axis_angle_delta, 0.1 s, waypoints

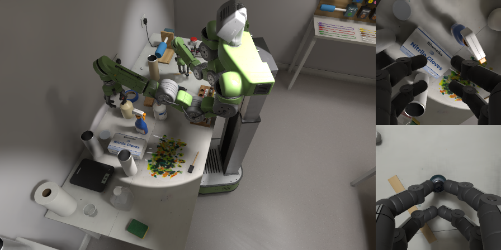R 208 -507 64, -21 13 -97, 41 91 3, 9, tips 18 -12 147, 18 13 147, -18 6 145, -18 -8 145. L 627 19 360, -1 -1 -100, -93 -37 1, 28, tips 18 22 147, 18 -22 147, -18 -22 146, -18 22 146. Base. Camera 339 884 1328, -7 -57 -82, -99 10 1

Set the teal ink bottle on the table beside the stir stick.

right position: 0.0 0.0 -1.1; rotation: -0.29 -0.96 -0.03 0.3; gripper: 0.0; thumb: 0.0 0.5 -0.2; index: 0.0 -0.6 -0.2; middle: 0.0 -0.2 -0.1; ring: 0.0 0.2 -0.1
left position: 0.0 0.0 0.0; rotation: 0.78 -0.62 -0.11 0.7; gripper: 2.8; thumb: 0.0 0.0 0.0; index: 0.0 0.0 0.0; middle: 0.0 0.1 0.0; ring: 0.0 -0.1 0.0
base: 0.0 0.0 0.1
